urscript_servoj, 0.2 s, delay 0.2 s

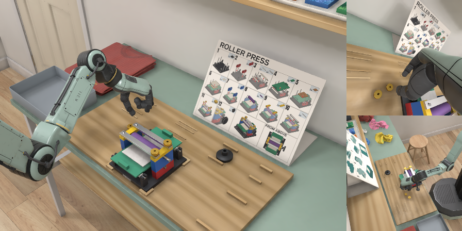R joints -32 21 97 -29 -91 42, 633 240 121, 2 -3 -100, 95 -31 3, 18, tips 19 30 149, 20 82 150, 8 53 90, -13 49 79. Torso joints 675. Base. Camera 174 -765 965, 40 67 -62, 84 -54 -4
servoj([-0.5591, 0.3666, 1.6845, -0.5118, -1.5874, 0.7417])
rq_move(216)
set_thumb([0.019, 0.030, 0.149])
set_index([0.020, 0.082, 0.150])
set_middle([0.008, 0.053, 0.090])
set_ring([-0.013, 0.049, 0.079])
set_torso([0.675])
set_base([0.000, 0.000, 0.0000])

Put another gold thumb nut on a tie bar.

servoj([-0.5595, 0.3243, 1.5816, -0.5099, -1.4442, 0.8188])
rq_move(215)
set_thumb([0.019, 0.029, 0.149])
set_index([0.020, 0.081, 0.150])
set_middle([0.007, 0.053, 0.090])
set_base([0.000, 0.000, -0.0001])
